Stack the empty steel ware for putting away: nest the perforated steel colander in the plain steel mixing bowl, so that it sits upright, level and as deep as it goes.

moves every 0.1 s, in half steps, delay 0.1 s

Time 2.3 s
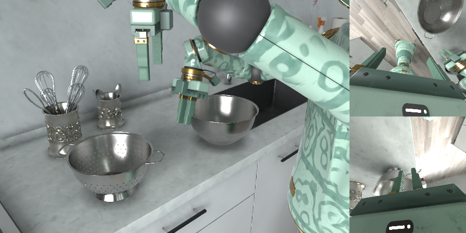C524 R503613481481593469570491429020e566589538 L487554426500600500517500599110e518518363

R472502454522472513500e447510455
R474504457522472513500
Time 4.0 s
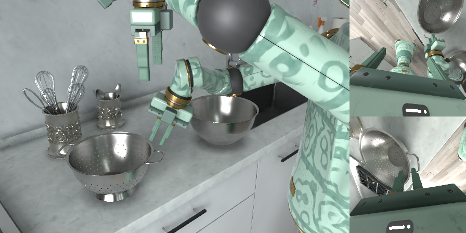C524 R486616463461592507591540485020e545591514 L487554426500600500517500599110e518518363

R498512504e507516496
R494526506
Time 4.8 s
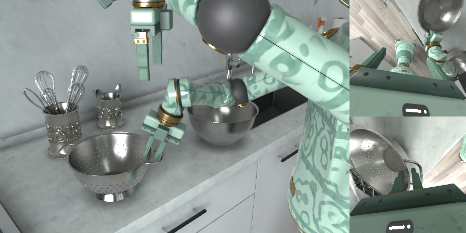C524 R480632465462592506591538485020e549599511 L487554426500600500517500599110e518518363

R496512500
hold
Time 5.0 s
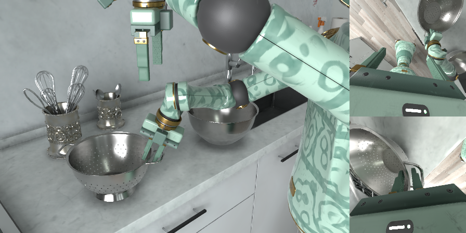C524 R479634465462592506591539485020e549600511 L487554426500600500517500599110e518518363

hold
R502498499500500500480
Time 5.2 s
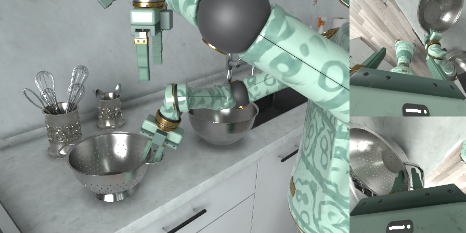C524 R479634465462592506591539485020e549600511 L487554426500600500517500599110e518518363

hold
hold
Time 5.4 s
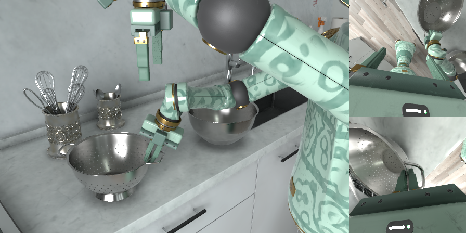C524 R479634465462592506591538485008e549600511 L487554426500600500517500599110e518518363

hold
hold
R502498499499500503500
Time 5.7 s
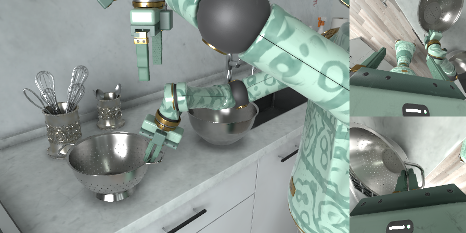C524 R479634465462592506591538485008e549600511 L487554426500600500517500599110e518518363

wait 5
R502496499
hold
hold
R504482500
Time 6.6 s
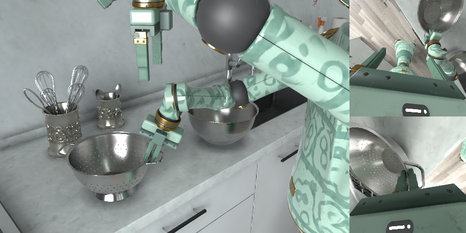C524 R479634465463593506591538485008e549600511 L487554426500600500517500599110e518518363

R509466504
R520444521500496504500
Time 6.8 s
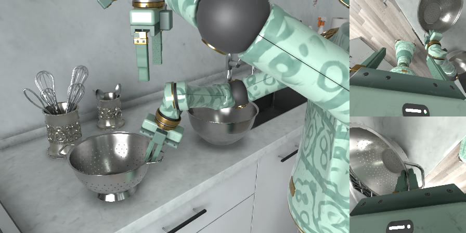C524 R480632465465593505592536485008e548598512 L487554426500600500517500599110e518518363

R533428539502494508500
R546414552502492508500
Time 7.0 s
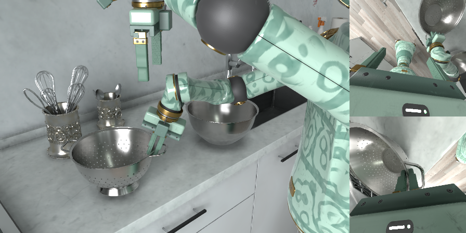C524 R484625469465594505593535487008e549595516 L487554426500600500517500599110e518518363

R553412557501492509500
R555414560501490509500
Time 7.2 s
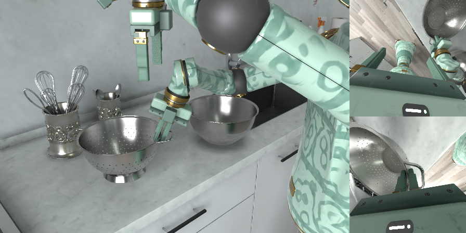C524 R489616475465593503593535490008e552590524 L487554426500600500517500599110e518518363

R557418559502490508500e543460567
R559422562502492508500e552462567
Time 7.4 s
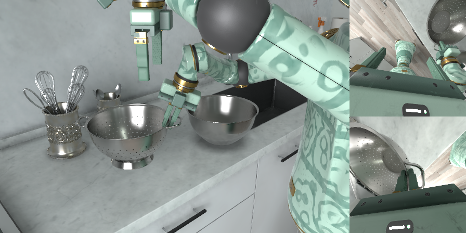C524 R496608481465594502593535494008e556585531 L487554426500600500517500599110e518518363

R562430568501492509500e565462568
R567438572500492507500e579464569
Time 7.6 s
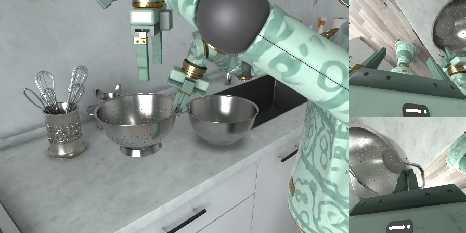C524 R502602488464593500593536497008e562581538 L487554426500600500517500599110e518518363

R572448576501492506500e591466564
R574458576502492508500e606470560
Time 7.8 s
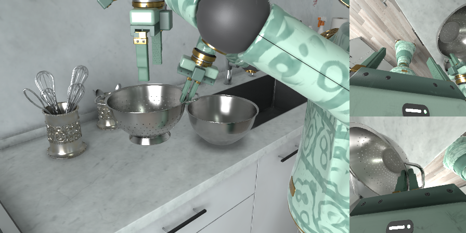C524 R510597496464593498593536500008e571577545 L487554426500600500517500599110e518518363

R575466578502492508500e622470555
R577474580501494506500e639458549
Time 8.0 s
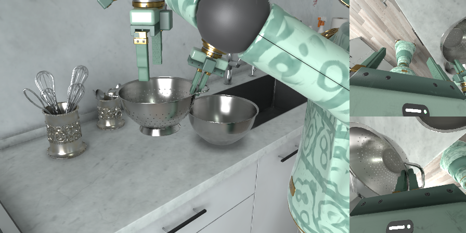C524 R517594504463593497593537504008e583574551 L487554426500600500517500599110e518517363

R579482581500494504500
R571486571503496505500
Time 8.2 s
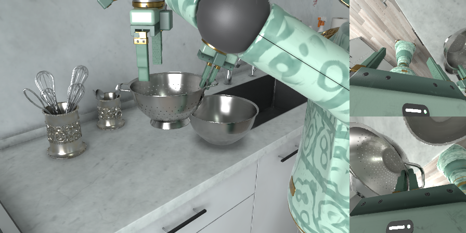C524 R526592512464593495593537507008e599568555 L487554426500600500517500599110e518518363

R560488560505496504500e645346496
R554490554505496504500e628346472
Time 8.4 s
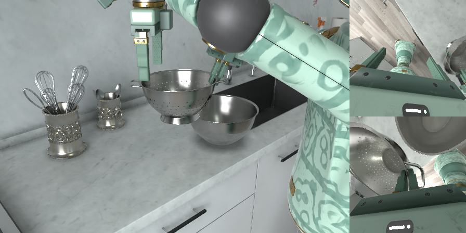C524 R532592519464593495593536510008e614553556 L487554426500600500517500599110e518518363

R562490563501496506500e624378450
R573492575501496506500
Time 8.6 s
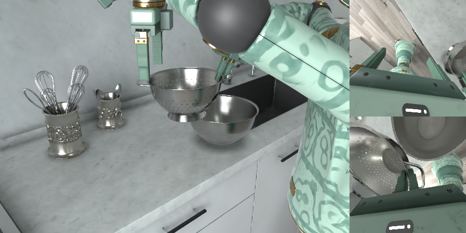C524 R538592524464593493592536513008e626539551 L487554426500600500517500599110e518518363

R579494583501494506500
R579498581501494506500 L504498500
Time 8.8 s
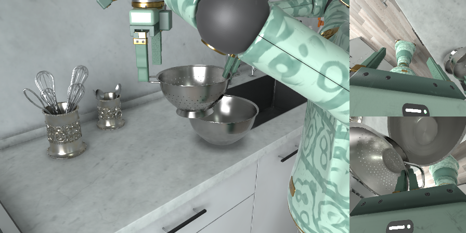C524 R546592533464593492592537516008e638534545 L487554426500600500517500599110e518518363

R575504578501494506500
R573508575503494505500
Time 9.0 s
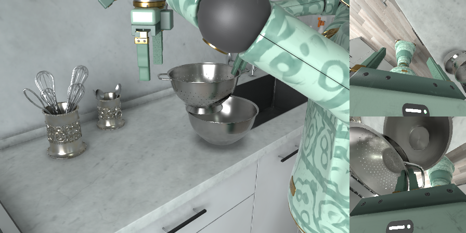C524 R554592542464593491591537519008e646533540 L487554426500600500517500599110e518518363

R565514566502494503500
R555516556500494504500
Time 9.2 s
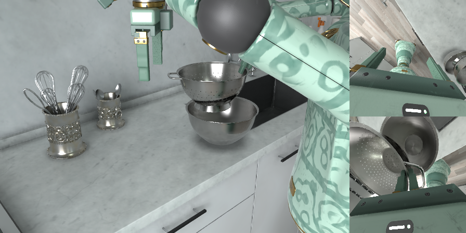C524 R562594550464593491590537521008e651534537 L487554426500600500517500599110e518518363

R538514540500494504500
R523508523
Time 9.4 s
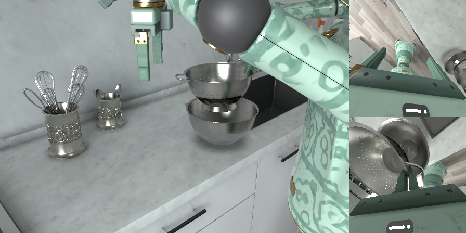C524 R566596555464593490590537523008e653535536 L487554426500600500517500599110e518518363

R511502510
hold
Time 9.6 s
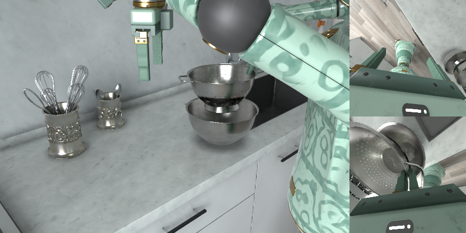C524 R568597556465593491590536524008e654535536 L487554426500600500517500599110e518518363

hold
hold
hold
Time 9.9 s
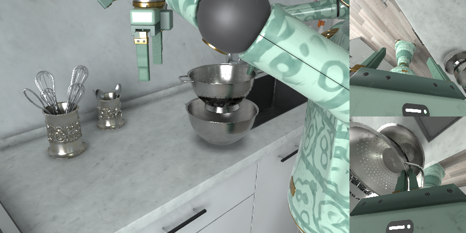C524 R568597556465593491590536524008e654535536 L487554426500600500517500599110e518518363

hold
R498492497
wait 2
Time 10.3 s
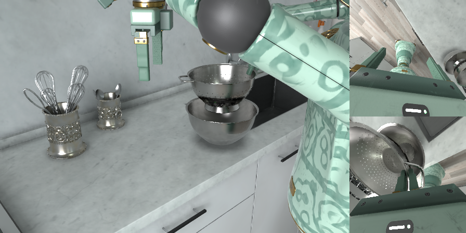C524 R568597556465593491590536524008e654535536 L487554426500600500517500599110e518518363

R501492497498500508500
hold
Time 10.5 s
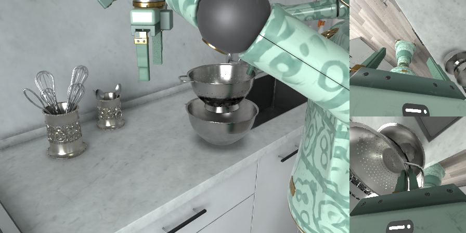C524 R568597556465593491590536524008e654535536 L487554426500600500517500599110e518518363

R501492497498500508500
R501500497498500508500e505512497
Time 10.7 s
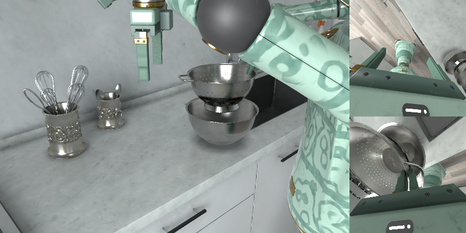C524 R568597556464593491590537524008e654536535 L487554426500600500517500599110e518518363

R502512496
R504530495501500509500
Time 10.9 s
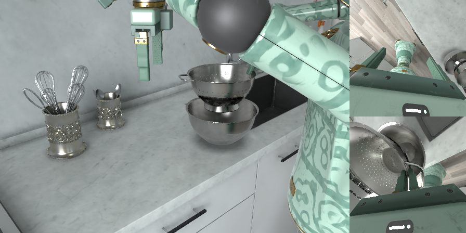C524 R568598556463592490589538524008e655537535 L487554426500600500517500599110e518518363

R505550492
R504568491500498507500e500530507
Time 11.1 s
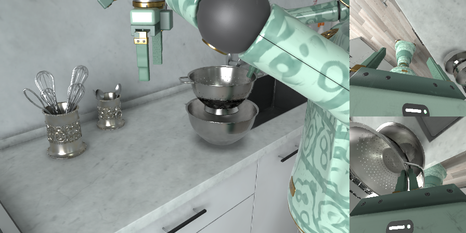C524 R568603556462592492589539524008e656538535 L487554426500600500517500599110e518518363

R503582493e494532513
R500582496498498508500e490534515 L500500500
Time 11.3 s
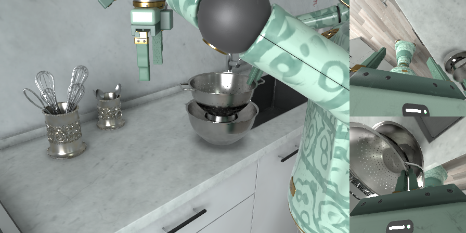C524 R569611556461592492589539524008e655541537 L487554426500600500517500599110e518518363

R499572494e488530514
R500554496e488524512
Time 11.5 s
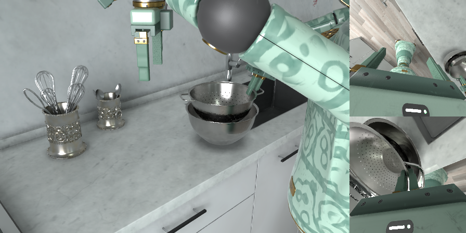C524 R568621556461592492588540524008e653544539 L487554426500600500517500599110e518518363

R501536495e491520508
R500522496e496516505
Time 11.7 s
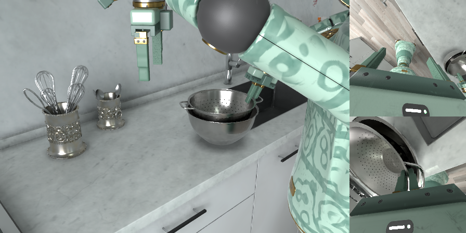C524 R569627556461592492588540524008e651545540 L487554426500600500517500599110e518518363

R500516496e495514503
R500516496e495512503
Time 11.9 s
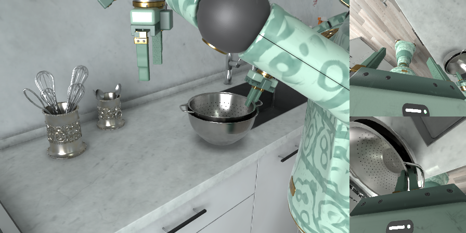C524 R569628556459591492588541524008e652546540 L487554426500600500517500599110e518517363

Re492510507
R495514496
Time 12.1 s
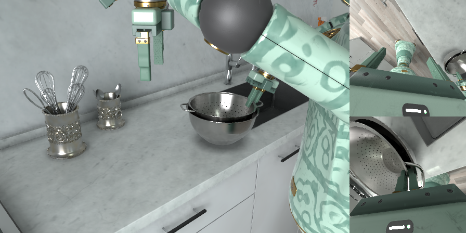C524 R569629556458590492587543524008e652546540 L488554426499600500517500599110e518518363

hold
hold
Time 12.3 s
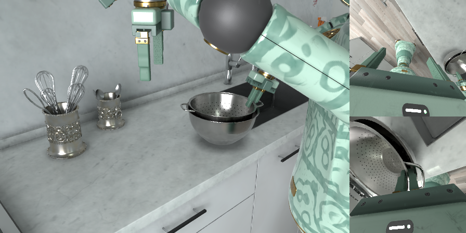C524 R569629556458591492587542524008e652546540 L487554425500600500517500599110e518518363

R495510496
R495506496
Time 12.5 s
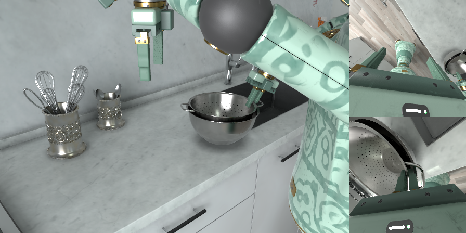C524 R569629556459591492587542524008e652546540 L487554425500600500517500599110e518518363

R495502496
R495498496
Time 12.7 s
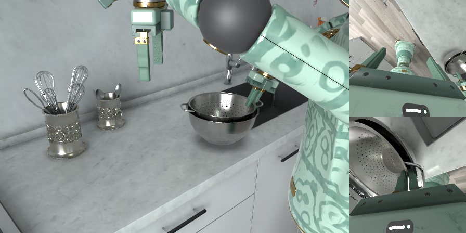C524 R569628556459591492588541524008e652546540 L487554426500600500517500599110e518518363

hold
hold
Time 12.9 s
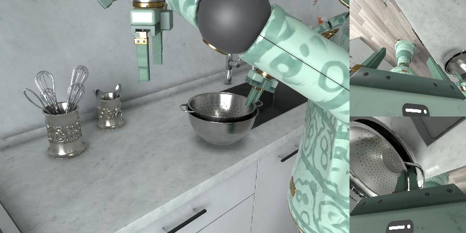C524 R568628556460591492588541524008e651546540 L487554426500600500517500599110e518518363

hold
R502496499
hold
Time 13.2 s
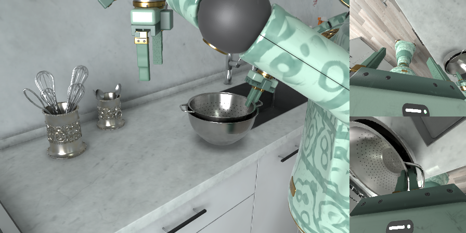C524 R569628556460591492588541524008e652546540 L487554426500600500517500599110e518518363

hold
hold
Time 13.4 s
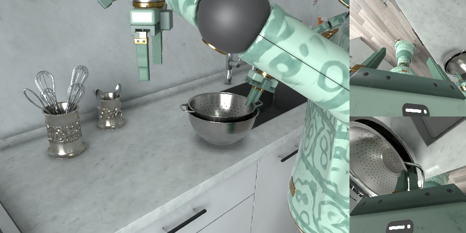C524 R569628556460591491588541524008e652546540 L487554426500600500517500599110e518518363

R502494499
hold
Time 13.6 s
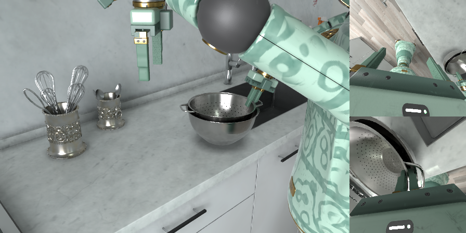C524 R569628556460591491588541524008e652546540 L487554426500600500517500599110e518518363

hold
hold
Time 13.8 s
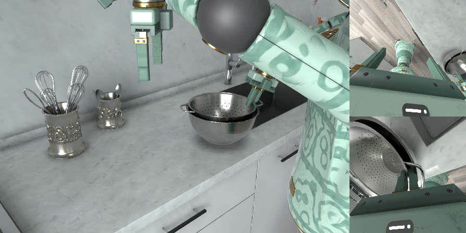C524 R569628556461591492588540524008e652546540 L487554426500600500517500599110e518518363

hold
R499498498500500500510
R499498498500500500505
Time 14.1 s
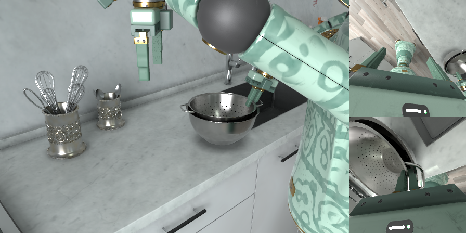C524 R569628556461592492588540524011e651545541 L487554426500600500517500599110e518518363

R503502498499500503500
hold
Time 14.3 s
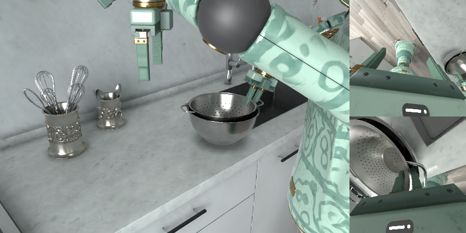C524 R569628556461592492588540525013e651545540 L487554426500600500517500599110e518518363

R504500500
R503494498
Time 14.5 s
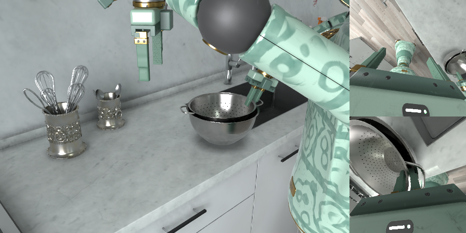C524 R569628556460591492588541524013e652545540 L487554426500600500517500599110e518518363

R511478498
R519460500
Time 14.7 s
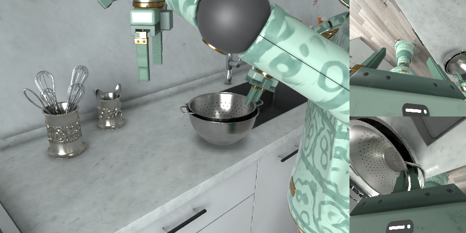C524 R569627555460591491588541524013e653545539 L487554426500600500517500599110e518518363

R523440503
R521424504
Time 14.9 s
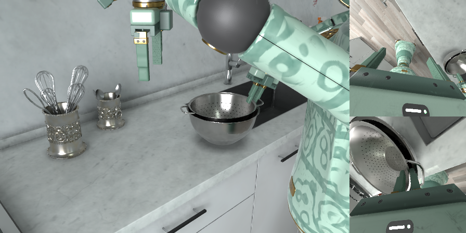C524 R571622556460591492588541524013e656542536 L487554426500600500517500599110e518518363

R515418502500500500540
R508420502499500498540
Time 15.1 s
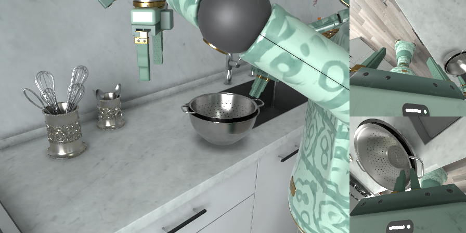C524 R573613556460591492588541525013e658539533 L487554426500600500517500599110e518518363

R505434501499500498540
R503452501498500501528
